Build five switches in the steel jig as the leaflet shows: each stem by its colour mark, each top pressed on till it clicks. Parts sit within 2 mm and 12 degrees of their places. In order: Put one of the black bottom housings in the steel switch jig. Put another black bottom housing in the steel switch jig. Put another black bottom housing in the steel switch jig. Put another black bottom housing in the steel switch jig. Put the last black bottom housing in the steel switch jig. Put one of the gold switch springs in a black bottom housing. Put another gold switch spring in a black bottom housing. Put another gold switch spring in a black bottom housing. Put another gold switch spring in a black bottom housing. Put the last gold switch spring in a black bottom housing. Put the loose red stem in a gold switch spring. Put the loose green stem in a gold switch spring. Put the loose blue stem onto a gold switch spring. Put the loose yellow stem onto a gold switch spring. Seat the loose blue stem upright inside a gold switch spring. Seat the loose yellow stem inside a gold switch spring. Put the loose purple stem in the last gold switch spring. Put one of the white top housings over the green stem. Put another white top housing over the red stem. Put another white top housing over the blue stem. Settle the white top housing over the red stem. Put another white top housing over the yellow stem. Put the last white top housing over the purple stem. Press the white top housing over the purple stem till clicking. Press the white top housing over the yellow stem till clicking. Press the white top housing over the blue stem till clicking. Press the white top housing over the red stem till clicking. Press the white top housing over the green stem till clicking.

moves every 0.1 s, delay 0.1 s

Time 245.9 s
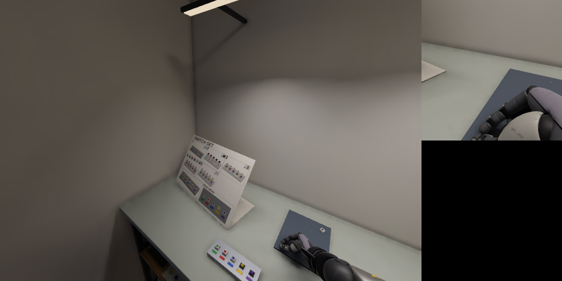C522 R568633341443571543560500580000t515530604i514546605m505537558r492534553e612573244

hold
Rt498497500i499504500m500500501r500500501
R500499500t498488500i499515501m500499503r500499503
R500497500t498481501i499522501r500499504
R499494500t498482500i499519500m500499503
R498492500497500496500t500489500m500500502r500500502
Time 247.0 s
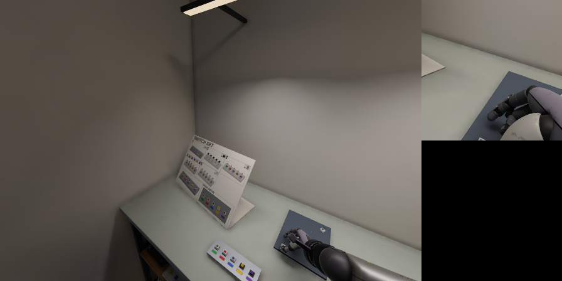C522 R568630341452581535559500580029t513511605i512568605m505536562r492534555e609564247

R499487499489500484500
R499491499490500487500
R499495500493500491500
hold
hold
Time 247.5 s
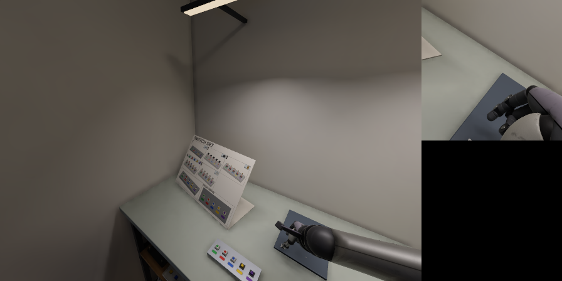C522 R569625340471593521559500580029t513511605i513568605m505536563r492534555e600549253

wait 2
Rt500499500i500501500
Rt500495501i500506501
Rt500487501i500514501
Rt500482499i500518499
Rt500484498i500514498
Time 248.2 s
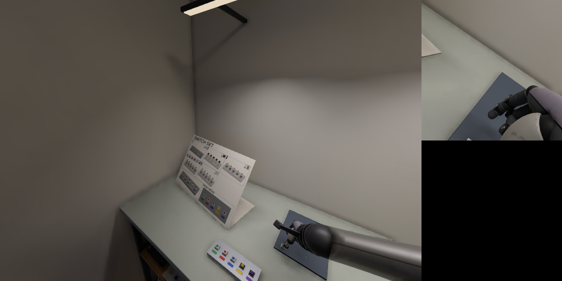C522 R569625340473594520559500580037t513506605i512575606m505536563r492534555e599548254

hold
Ri500504499
hold
hold
Rt500508500i500493501
R499501499500501500500t500511496i500488495
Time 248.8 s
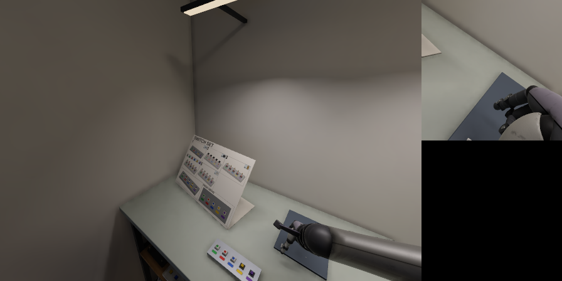C522 R569625340473594520559500580060t512490603i512588604m505536563r492534555e599548254

R499503499t500513492i500488492
R498504500t500513487i500491488
R498505500t501512490i501491489
R498505500t501511494i501490494
R499505500t501510497i501490497
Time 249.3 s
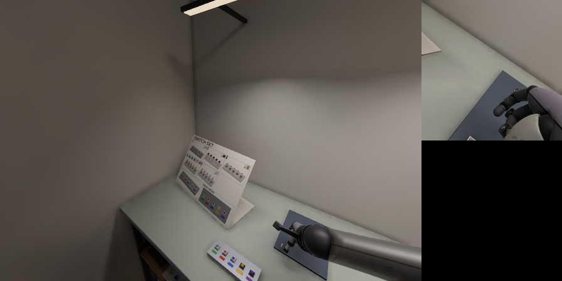C522 R569627340473594520560500580032t513509593i513571594m505536563r492534555e599548255

R499506500t500505499
R499506500i501495500
R498505500i501496500
R498504500i500497500
R498504499t501502500
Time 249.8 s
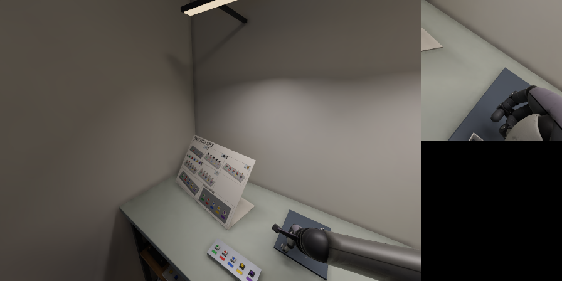C522 R568629340473594520560500580018t513517591i514559592m505536563r492534555e599550256

R499504499t500502499i500497499
R499503499t501512496i502488495m500500498r500500498
R499502500t500503499i500497499m500500499r500500499
R499502500t500500501i499504501m500500501r500500501
R499501500t500496502m500500501r500500501
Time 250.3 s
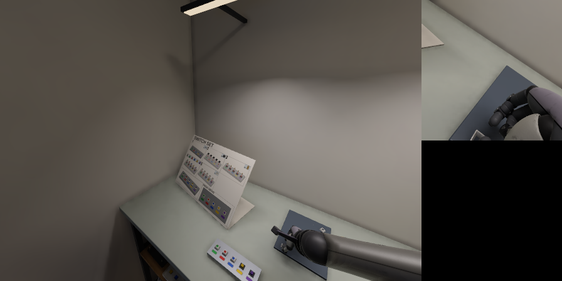C522 R568631340473594520560500580006t514525588i515551589m505536561r492534554e599551257

hold
hold
hold
R499501500
R499504500
R499506500
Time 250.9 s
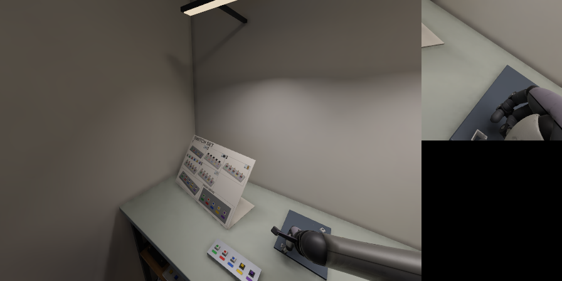C522 R568632340473594520560500580014t514521590i514558591m505536562r492534555e599551257

R499508500
R499508500
R499508499
R499505499
R499503499
